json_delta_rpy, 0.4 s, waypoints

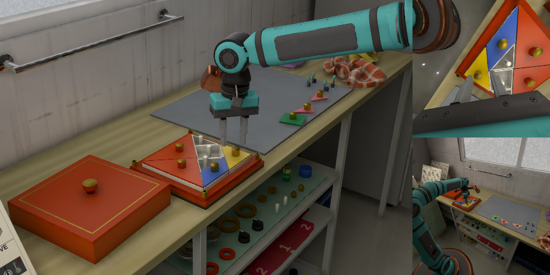R 592 98 894, 0 1 -100, 66 75 0, 38. Base. Camera -25 1103 1507, 51 -73 -46, -82 -57 1

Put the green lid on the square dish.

{"arm": {"position": {"x": 0.0, "y": -168.2, "z": 0.6}, "rotation": {"roll": -0.4, "pitch": -0.2, "yaw": -0.8}}, "base": {"forward": -0.1, "left": 0.3, "turn_left": 0.0}}
